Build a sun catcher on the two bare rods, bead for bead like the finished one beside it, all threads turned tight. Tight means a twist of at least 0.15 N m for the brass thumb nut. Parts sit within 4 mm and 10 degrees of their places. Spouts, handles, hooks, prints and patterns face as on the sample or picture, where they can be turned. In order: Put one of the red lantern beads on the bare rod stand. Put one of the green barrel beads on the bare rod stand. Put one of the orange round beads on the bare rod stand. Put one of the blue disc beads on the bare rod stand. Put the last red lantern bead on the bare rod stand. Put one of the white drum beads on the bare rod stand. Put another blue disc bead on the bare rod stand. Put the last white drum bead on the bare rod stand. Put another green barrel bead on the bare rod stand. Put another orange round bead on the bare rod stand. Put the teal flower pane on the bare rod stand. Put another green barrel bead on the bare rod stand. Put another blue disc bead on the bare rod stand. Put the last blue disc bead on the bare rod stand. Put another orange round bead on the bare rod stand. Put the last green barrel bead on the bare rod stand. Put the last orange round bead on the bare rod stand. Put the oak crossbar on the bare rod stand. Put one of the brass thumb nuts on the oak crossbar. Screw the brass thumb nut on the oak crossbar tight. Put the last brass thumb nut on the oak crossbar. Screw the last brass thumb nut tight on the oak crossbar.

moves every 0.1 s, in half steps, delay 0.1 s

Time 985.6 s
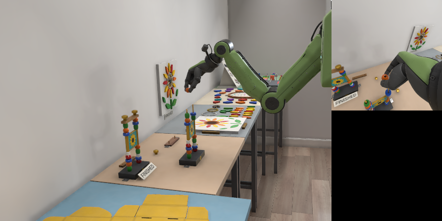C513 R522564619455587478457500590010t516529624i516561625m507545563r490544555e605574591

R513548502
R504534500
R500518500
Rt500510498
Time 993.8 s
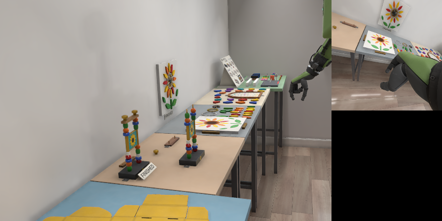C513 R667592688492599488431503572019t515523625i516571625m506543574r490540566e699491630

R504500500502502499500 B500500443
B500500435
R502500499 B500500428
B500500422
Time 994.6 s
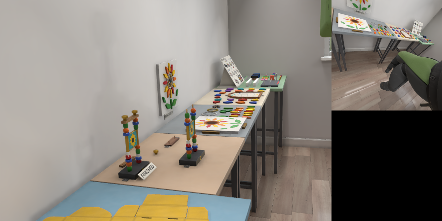C513 R740593663488599493470503595019t515523625i516571625m506543574r490540566e740491600

B500500422
B500500428
B500500436
B500500445
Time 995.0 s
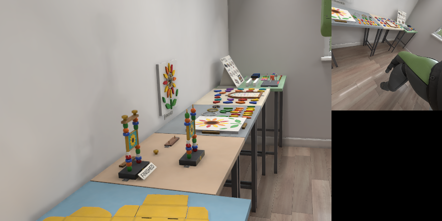C513 R765593644486599495487503599019t515523625i516571625m506543574r490540566e756491579

R497498502 B500500454
B500500465
B500500477
B500500489
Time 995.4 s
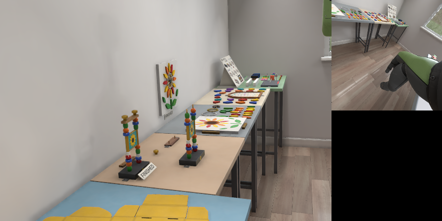C513 R778592631486599497498503600019t515523625i516571625m506543574r490540566e762491568

R497500502 B506500500
B517500509
B532500516
B545501522
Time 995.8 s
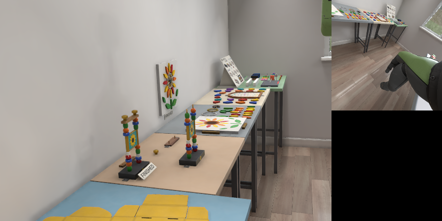C513 R774592638486599497497502600019t515523625i516571625m506543574r490540566e759491575

R492500511 B556501527
B562502529
R497498502500498500500 B564502529
B563502529
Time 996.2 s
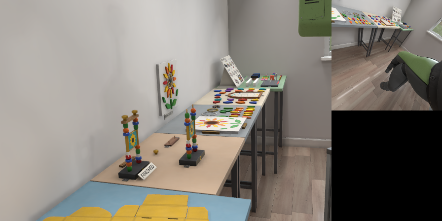C513 R752592672486599495488503599019t515523625i516571625m506543574r490540566e743490606

R500498496500500500500 B558501525
R501500497 B549501522
B537501517
R503498494 B523501512
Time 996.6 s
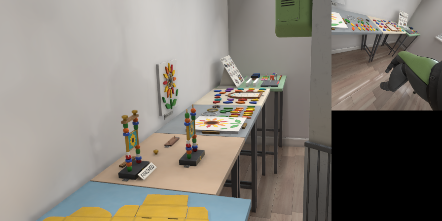C513 R731593699487599494481503598019t515523625i516571625m506543574r490540566e728490631

R505498493
hold
hold
hold
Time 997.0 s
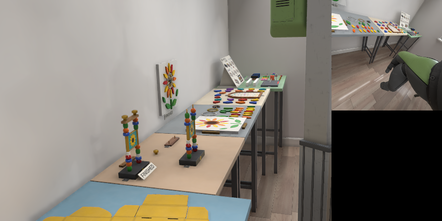C513 R732592698487599495481503598019t515523625i516571625m506543574r490540566e727491633

hold
hold
hold
hold
